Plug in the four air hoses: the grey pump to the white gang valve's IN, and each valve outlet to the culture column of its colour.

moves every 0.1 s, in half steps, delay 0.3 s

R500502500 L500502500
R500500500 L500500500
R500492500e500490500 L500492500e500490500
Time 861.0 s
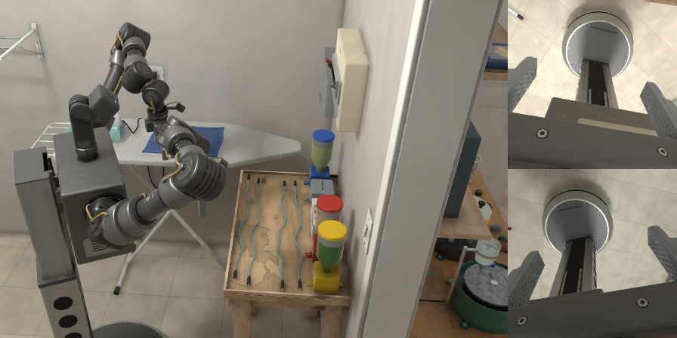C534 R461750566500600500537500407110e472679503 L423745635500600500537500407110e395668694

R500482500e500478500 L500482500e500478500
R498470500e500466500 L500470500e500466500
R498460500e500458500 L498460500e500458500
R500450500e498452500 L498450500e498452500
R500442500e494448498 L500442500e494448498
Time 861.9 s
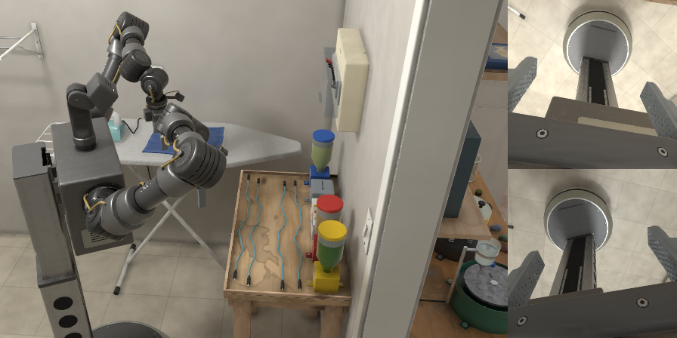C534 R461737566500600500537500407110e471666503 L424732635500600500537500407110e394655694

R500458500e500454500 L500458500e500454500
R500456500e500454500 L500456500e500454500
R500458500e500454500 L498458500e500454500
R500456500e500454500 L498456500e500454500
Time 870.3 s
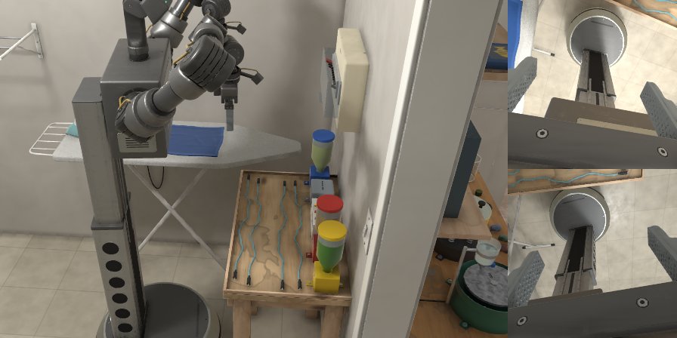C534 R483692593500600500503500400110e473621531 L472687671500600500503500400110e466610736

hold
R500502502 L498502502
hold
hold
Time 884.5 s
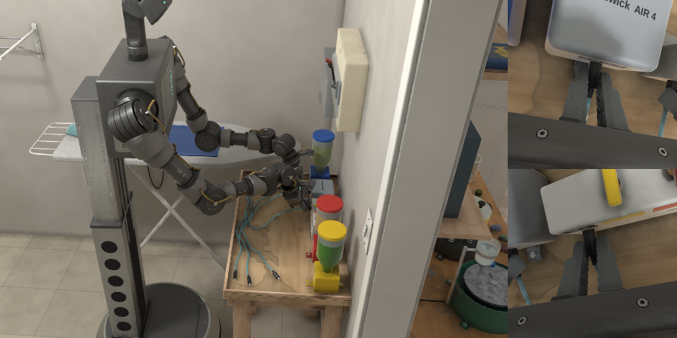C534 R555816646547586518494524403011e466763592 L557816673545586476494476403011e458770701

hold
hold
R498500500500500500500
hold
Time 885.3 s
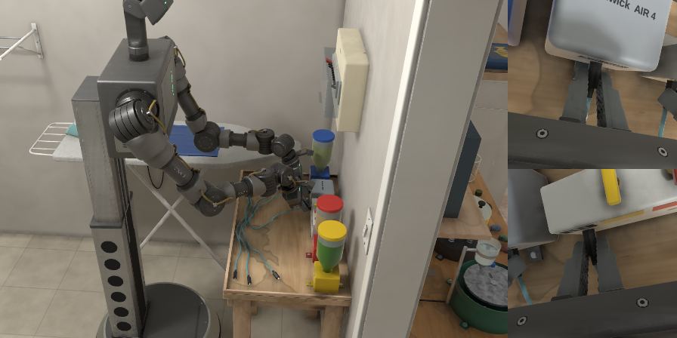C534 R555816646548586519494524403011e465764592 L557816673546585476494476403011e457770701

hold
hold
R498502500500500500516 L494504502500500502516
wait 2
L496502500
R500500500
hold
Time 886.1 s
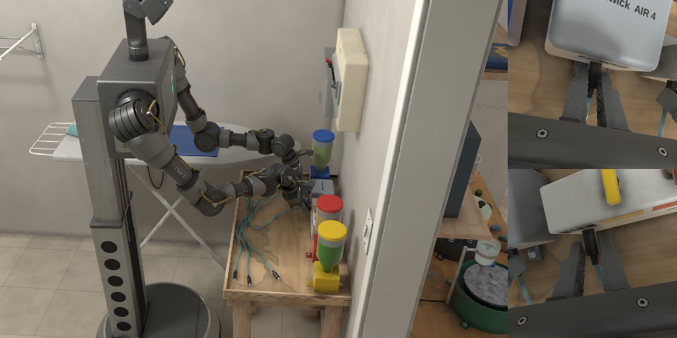C534 R555816646548586519494524403025e465764592 L557816673546586476494476403014e457770701

R500500498 L500500500
R494494496500502500500 L496492504502498500500
R488486488498506500500 L492482508502494500500
R482478472496514502500 L486476512504486500500
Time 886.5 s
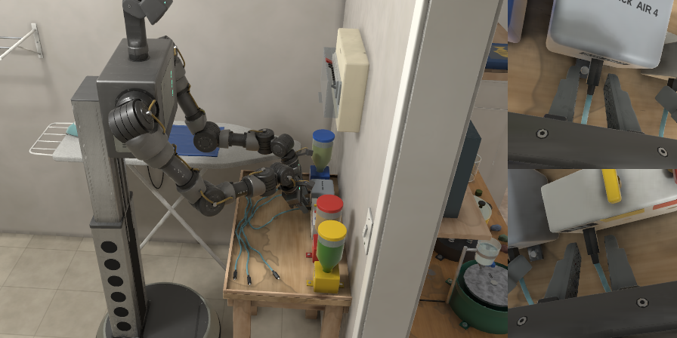C534 R555816646548586519494524403027e465764592 L557816673545586476494476403027e457770701

R477476454494522504500 L480474514506478502500
R471484432494530504500 L474482518508468504500
R467492413492534504500 L468492521510464504500
R460500395492538504500 L462502525510460504500
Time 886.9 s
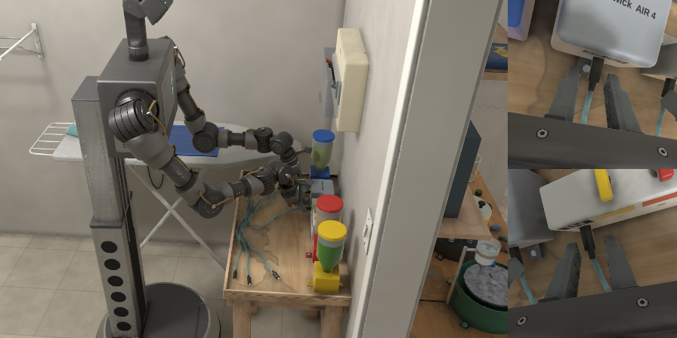C534 R553813644548586516490523403027e464765590 L556813674546586479498477403027e455771701

R458502391492536506500 L460502525510462504500
R456504387492538506500 L460502525508462504500
R456504385492538506500 L460502525510462504500
R456504385492538504500 L458504525510460504500
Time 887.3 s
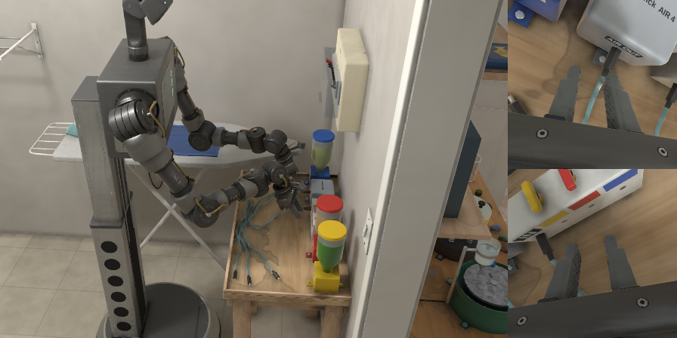C534 R547810628548588501469518407027e460768580 L550810678547588495521483404027e452772708

R456504385492538504500 L458506525510460506500
R454504387490538506500 L458508525508462506500
R454504389490536506500 L458514523508462506500
R456508389492536506500 L462522523510464504500
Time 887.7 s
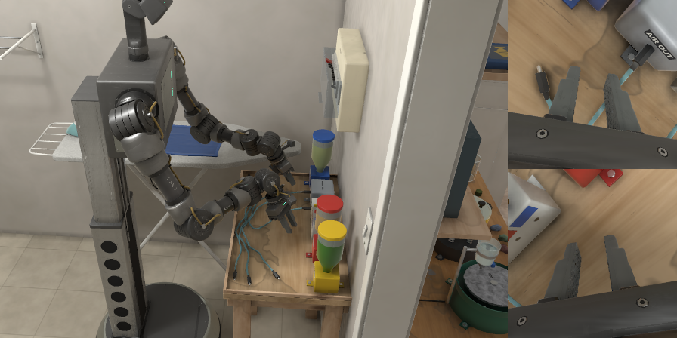C534 R537810604542589484443512419027e456768560 L541810684543589515549491414027e456769722

R458516393492538506500 L470528518510466504500
R462524407492536506500 L480526512506476502500
R467528425492532504500 L488522506504484502500
R477526448494526504500
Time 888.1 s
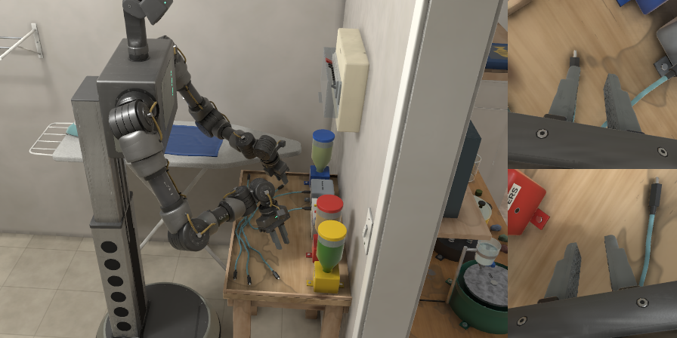C534 R528811582533589469425506435027e453766546 L533813688535589531570497428027e460766726

R486520470496518502500
R494512488
hold
hold
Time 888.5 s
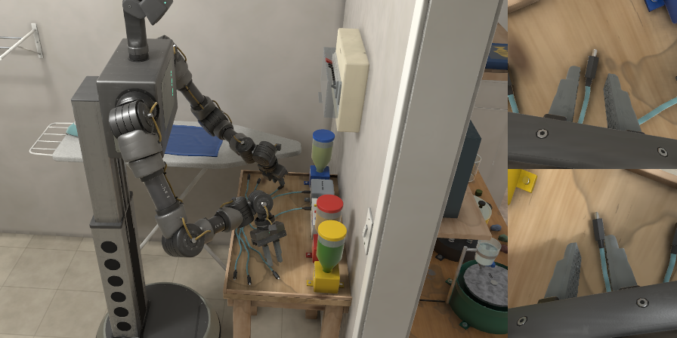C534 R523815569524589460414501450027e452765542 L531817689531588536577500436027e461765725

R502502500 L500502500
R504506498 L502506502
R504512494 L504512506
R504520492 L506520510
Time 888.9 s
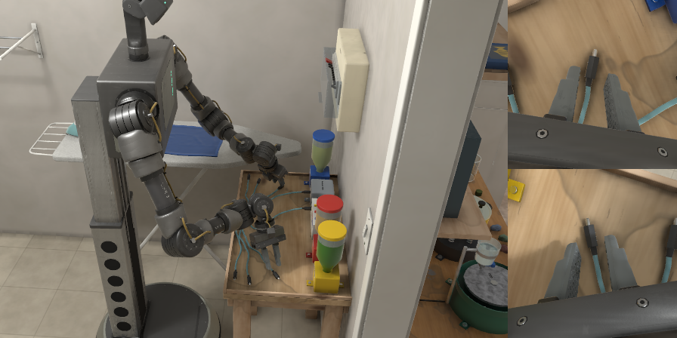C534 R522817568522588459412500453027e452765542 L531816689531588536576500435027e461765725

R506526492500502500500 L506526510
R504530494 L504530508
R502528496 L502530504
R500522498 L502522502
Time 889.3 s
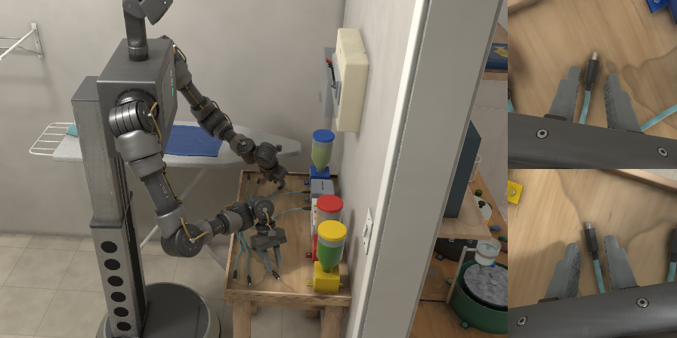C534 R523820566522588459412500453027e451766543 L532820691531588536576500435027e460766725

R500514500 L500514500
R500508500
hold
L500504500
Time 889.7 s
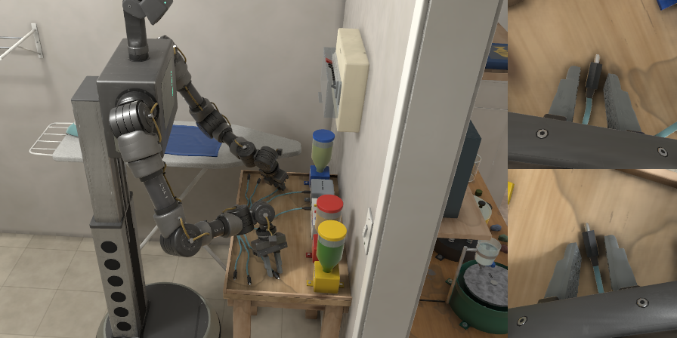C534 R524823566522588459411500454027e450767545 L532823691531588536576500435027e460767723

R500502500500500500473 L500504500500500500473
hold
hold
hold
hold
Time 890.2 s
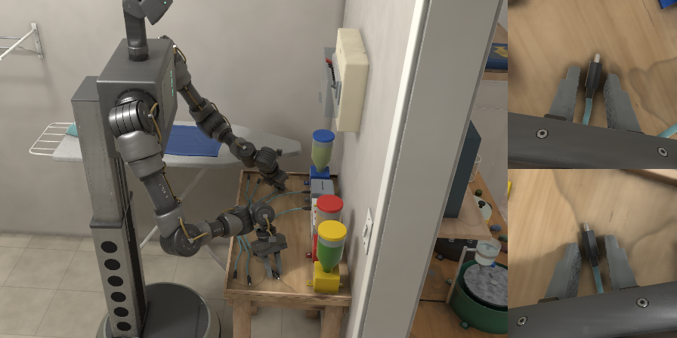C534 R524824566522588459411500454025e450767545 L532824691531588536576500435027e459767723

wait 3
R502492502500494500500 L502492496500504500500
R506482504500488500500 L506478488500512500500
R512468508500478500500 L511456468500522500500
R518458514500470500500 L517442448500532500500
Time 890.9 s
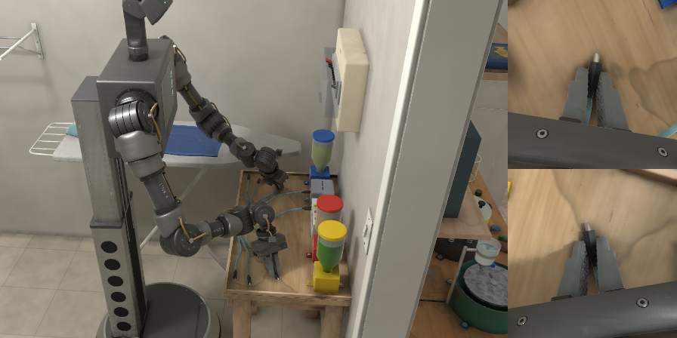C534 R523824566522588459411500454011e450767545 L532824691531588536576500435011e459767723

R526460520500464500500 L523442424500538500500
R532470525500460500500 L527454410500540500500
R534484529500458500500 L530470399498542500500
R534494529500460500500 L532486397498542500500
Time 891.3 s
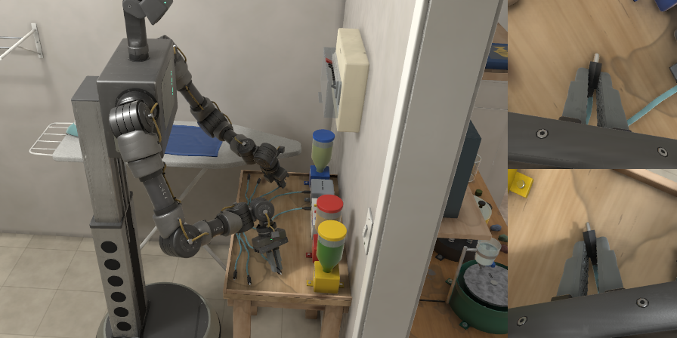C534 R526817568528588463420500440011e449767543 L535815684536588531565500424011e462766722

R534500527500460500500 L530496395500542500500
R534502529500460498500 L528500398500542500500
R534502529500458498500 L528502398500544500500
R532502529500458500500 L526506398498544500500
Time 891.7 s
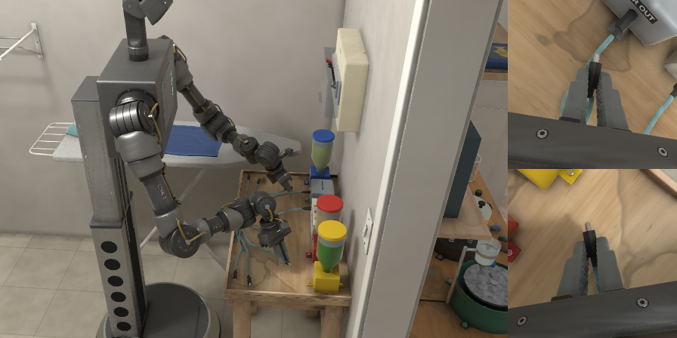C534 R533814573537588472439500421011e448769548 L541810665543588519541500409011e466765711

R532502529500458500500 L524514408498542500500
R530502530500460500500 L521522424498538500500
R526504526500462500500 L513524448500530500500
R522504522500464500500 L507522468500520500500
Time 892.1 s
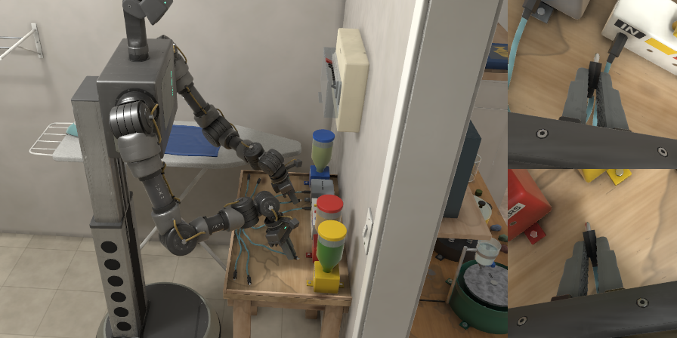C534 R539814578543588481461500408011e446771554 L545810647546588508517500401011e468764701

R514504516500474498500e500504522 L502514488
R508502510500482498500e502502512 L500508496498504500500
R504502504e502500504
R502502502502496500500e502500504
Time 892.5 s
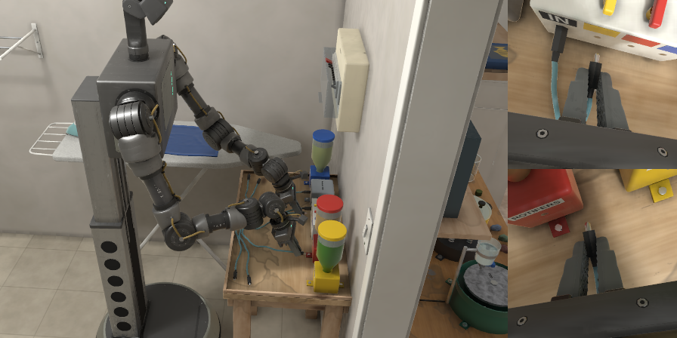C534 R545814583546588494488500401011e446773563 L549814635547588498495500400011e469762693

R500502500e502500502
hold
hold
R502502506 L502502494
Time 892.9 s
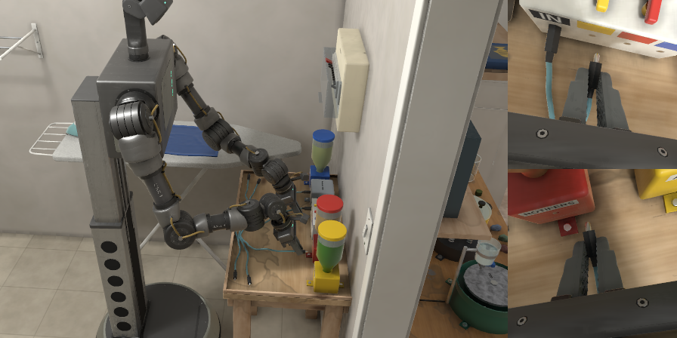C534 R545814584547588497494500400011e446773564 L549814635547588497494499400011e469762693

R504504512498500500500 L504504488
R510506524 L508506474
R514508530 L509508468
R519508532 L513506466
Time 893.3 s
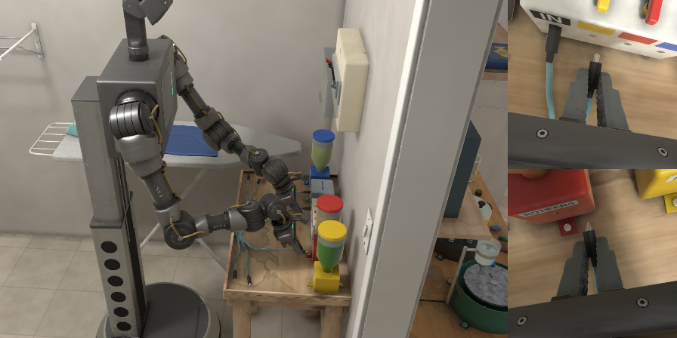C534 R546814585547588498494501400011e446773564 L549814634547588497494499400011e469762692

R522506524 L518506474502500500500
R522504514 L520504484
R524502504 L522502494
R524502500 L524502498
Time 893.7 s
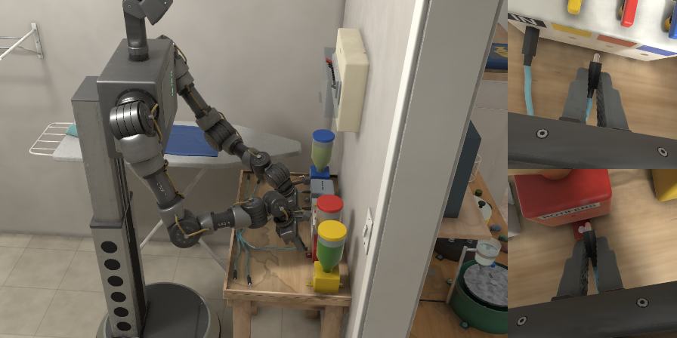C534 R548815590547588497494500400011e450772564 L551815630547588497494500400011e471760687

R530500498 L530502498
R538502495 L534504499
R540502495 L540504497
R542502493 L538504497
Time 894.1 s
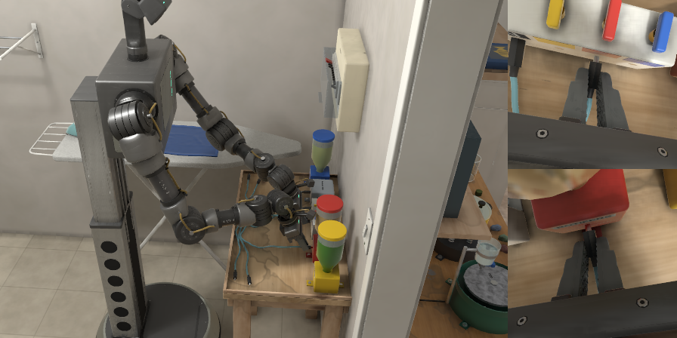C534 R551816592546589497495500400011e454770567 L554816627546589498494500400011e475755682

R536502495 L536504497
R538502495 L538504497
hold
hold
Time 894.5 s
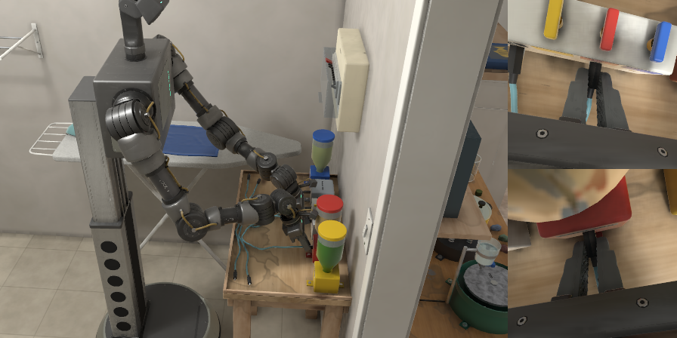C534 R553816592545589497495499400011e457769568 L555816627545589498494501400011e476753680

R532502495 L532504497
R526502496 L526504500
R516502496 L516504500
R506502496 L508502500
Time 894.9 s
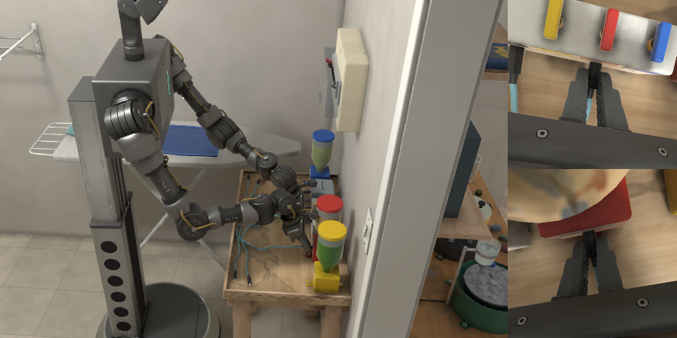C534 R553816592545589497494499400011e457769568 L555816627545589498494501400011e476753680

R500502498 L502502500e496508518
R496502498 L496502502e498506516
L496502502
R496500498
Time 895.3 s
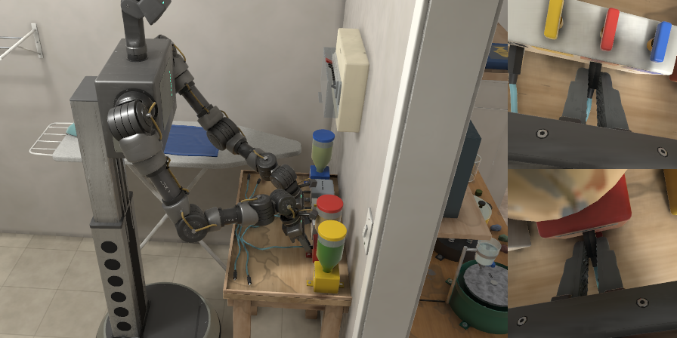C534 R553816592546589497494500400011e454771567 L555816627546589498494500400011e475756683

L496502502
hold
hold
R498500500500500500500
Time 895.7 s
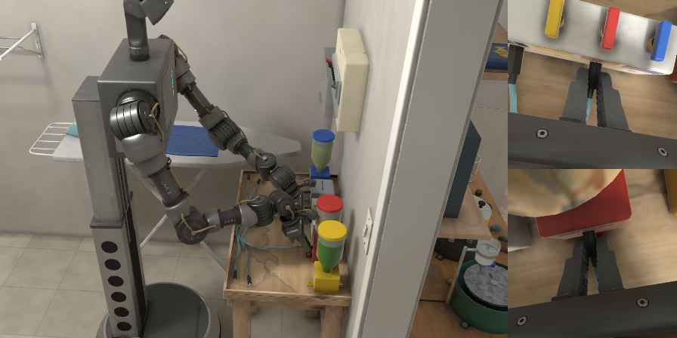C534 R553816592547588497495500400011e454771566 L555816627547588497494500400011e475756684

hold
hold
hold
R498500500
